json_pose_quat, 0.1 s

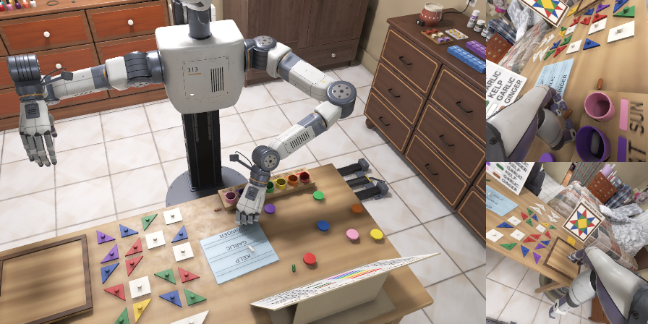R 354 -493 278, 0 0 -100, 100 0 0, 96, tips 15 -12 123, 21 106 124, 4 106 125, -13 107 122, -28 104 102. L 536 29 -4, 0 0 -100, -75 67 0, 9, tips 18 -29 106, 18 -64 107, 7 -43 74, -10 -40 66, -22 -39 60. Base. Camera 1266 -196 1025, -68 20 -71, 27 96 1
{"right": {"position": [0.354, -0.493, 0.278], "rotation": [0.000, -0.707, -0.707, 0.000], "gripper": 0.096, "thumb": [0.015, -0.012, 0.123], "index": [0.021, 0.106, 0.124], "middle": [0.004, 0.106, 0.125], "ring": [-0.013, 0.107, 0.122], "little": [-0.028, 0.104, 0.102]}, "left": {"position": [0.536, 0.029, -0.004], "rotation": [0.000, 0.409, -0.913, 0.001], "gripper": 0.009, "thumb": [0.018, -0.029, 0.106], "index": [0.018, -0.064, 0.107], "middle": [0.007, -0.043, 0.074], "ring": [-0.010, -0.040, 0.066], "little": [-0.022, -0.039, 0.060]}, "base": [0.000, 0.000, 0.000]}

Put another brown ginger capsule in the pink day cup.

{"left": {"gripper": 0.007, "thumb": [0.018, -0.032, 0.106], "index": [0.018, -0.062, 0.108], "middle": [0.007, -0.044, 0.074], "ring": [-0.010, -0.040, 0.065], "little": [-0.021, -0.039, 0.060]}}
